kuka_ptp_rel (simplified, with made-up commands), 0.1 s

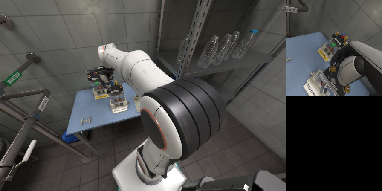R joints 10 -10 112 -5 49 -26, 570 -46 1028, -1 0 -100, 100 -1 -1, 28, tips 20 42 176, 34 91 178, 9 92 178, -13 57 87, -32 57 78. Torso joints 391. Base. Camera 3 104 1461, 54 -46 -70, -65 -76 0

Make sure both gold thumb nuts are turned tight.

PTP_REL {A1 1.74, A2 0.77, A3 -0.60, A4 5.02, A5 1.95, A6 -10.16}
GRIP(27.9)
SET_ring({ring_x -0.8, ring_y -1.7, ring_z 2.8})
SET_little({little_x -0.1, little_y 0.1, little_z 1.4})
